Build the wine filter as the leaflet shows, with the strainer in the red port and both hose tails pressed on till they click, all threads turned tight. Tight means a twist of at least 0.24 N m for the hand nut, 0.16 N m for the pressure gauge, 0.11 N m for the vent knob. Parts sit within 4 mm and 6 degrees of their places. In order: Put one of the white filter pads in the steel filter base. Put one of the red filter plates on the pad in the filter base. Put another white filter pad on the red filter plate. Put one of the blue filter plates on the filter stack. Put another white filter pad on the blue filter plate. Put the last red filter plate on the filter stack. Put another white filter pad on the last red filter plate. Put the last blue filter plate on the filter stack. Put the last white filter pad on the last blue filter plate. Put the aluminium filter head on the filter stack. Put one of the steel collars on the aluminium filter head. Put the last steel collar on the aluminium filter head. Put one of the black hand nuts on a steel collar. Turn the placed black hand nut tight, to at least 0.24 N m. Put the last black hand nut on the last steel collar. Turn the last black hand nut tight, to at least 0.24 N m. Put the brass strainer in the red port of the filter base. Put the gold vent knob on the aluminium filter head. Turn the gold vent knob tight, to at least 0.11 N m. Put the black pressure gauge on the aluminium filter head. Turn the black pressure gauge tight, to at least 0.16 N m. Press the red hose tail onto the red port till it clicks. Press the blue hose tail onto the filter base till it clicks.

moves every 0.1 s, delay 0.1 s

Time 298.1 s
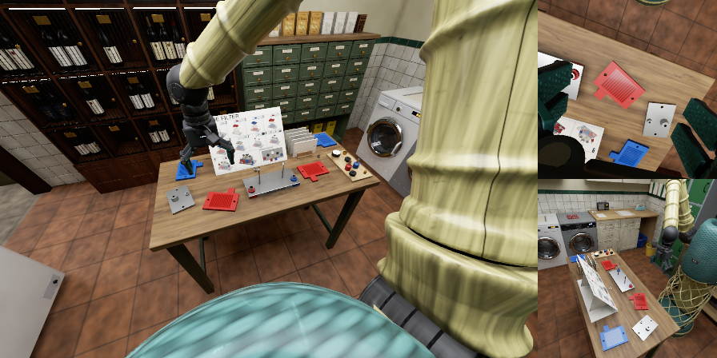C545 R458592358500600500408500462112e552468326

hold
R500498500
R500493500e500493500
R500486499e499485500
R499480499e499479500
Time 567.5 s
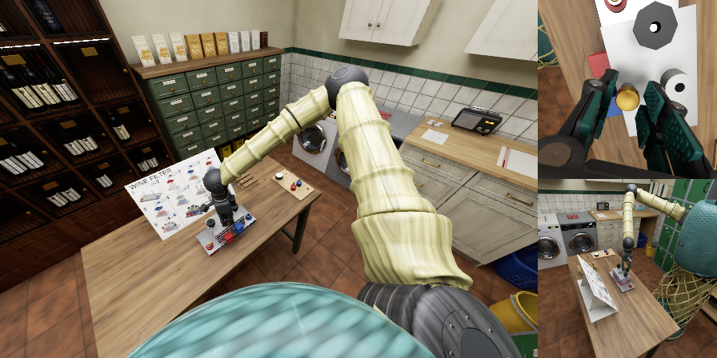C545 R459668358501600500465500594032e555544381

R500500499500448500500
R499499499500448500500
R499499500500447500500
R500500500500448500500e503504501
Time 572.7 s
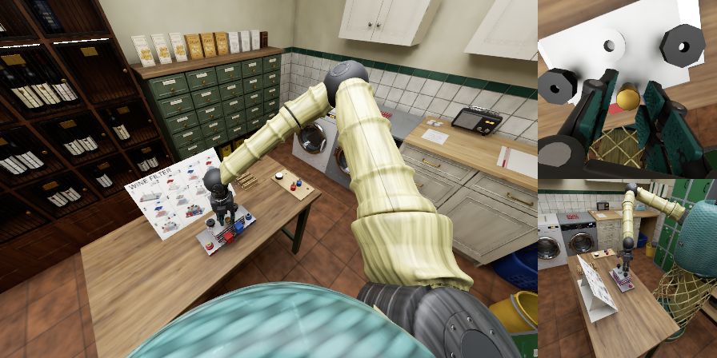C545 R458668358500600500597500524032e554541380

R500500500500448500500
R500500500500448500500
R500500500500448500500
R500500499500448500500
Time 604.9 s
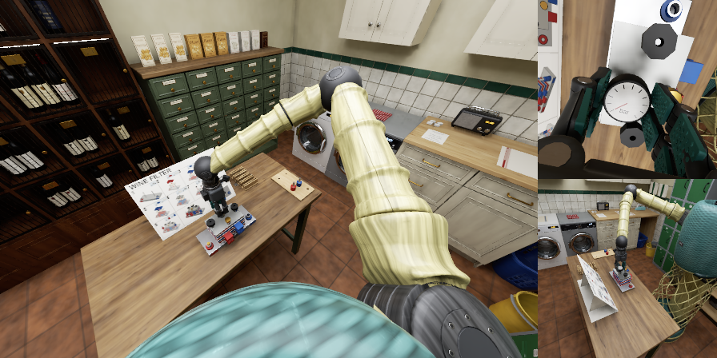C545 R449663368500600500555500417046e551544381

hold
hold
R500500499500499500510
hold
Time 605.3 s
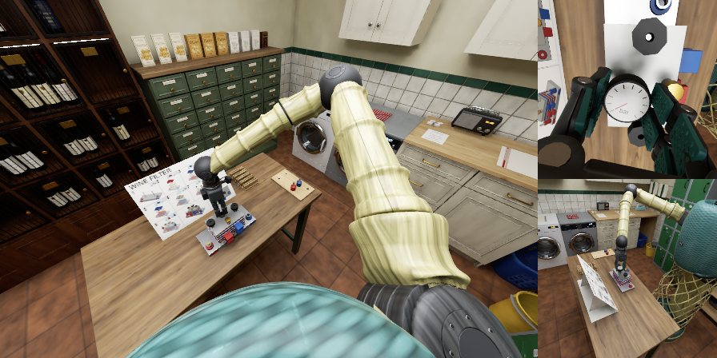C545 R449663368500600500548500412046e551543380

hold
hold
R500500500500495500500
R500500500500477500500
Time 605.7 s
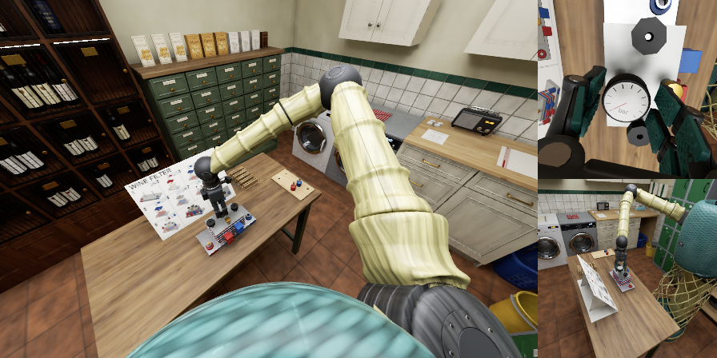C545 R449663368500600500548500412057e551543381

R500500500500458500500e505508502
R499499500500450500500
R500500500500449500500
R500500500500449501500
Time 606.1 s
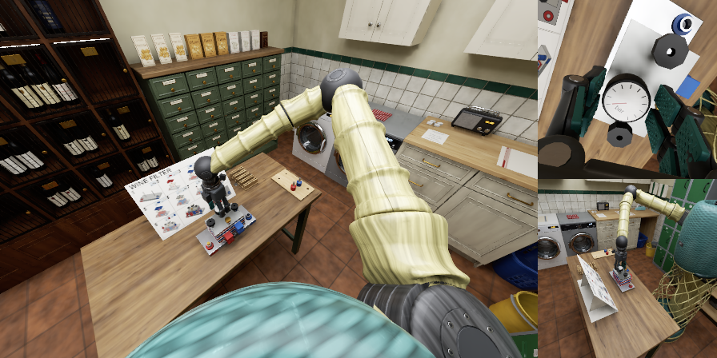C545 R449663368501600500585499447057e552546381

R499500499500448501500
R499499500500449500500
R500500500500449500500
R500500500500448500500e504507502
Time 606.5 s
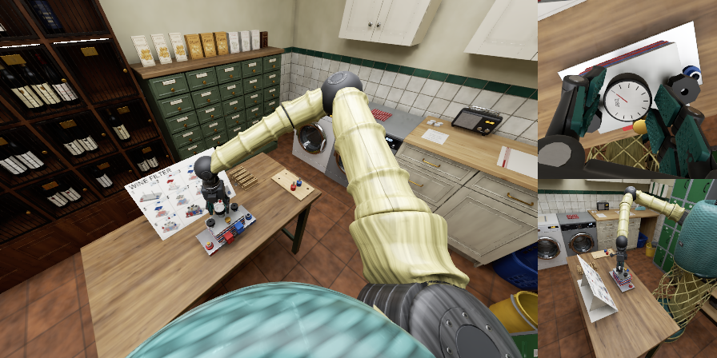C545 R449663368500600499598500521057e553548382

R500500499501449500500
R500500500500449500500
R500500499500448500500
R500500500500449500500
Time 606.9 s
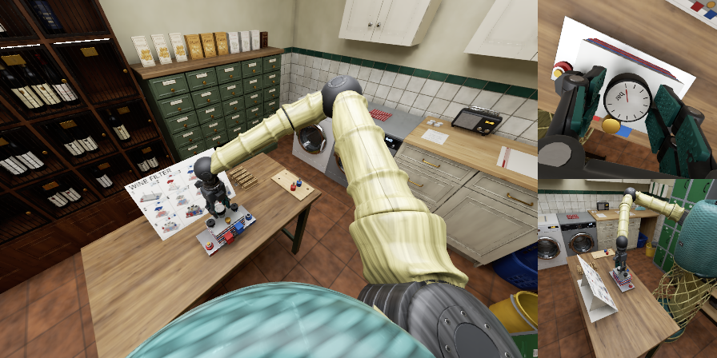C545 R449663368501600500556500583057e554550382

R500500500500449500500e504506501
R500500500500449500500
R500500499500449500500
R499499499500449500500
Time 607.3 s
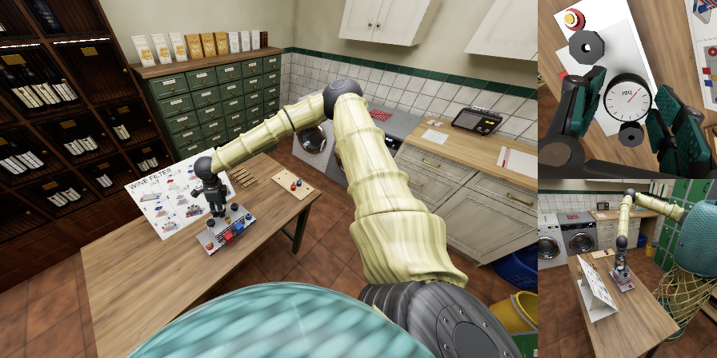C545 R449663368501600500483500599057e555552383

R499500499500448500500
R500500500500448500500
R500500500500449500500e503505501
R500499500500449500500
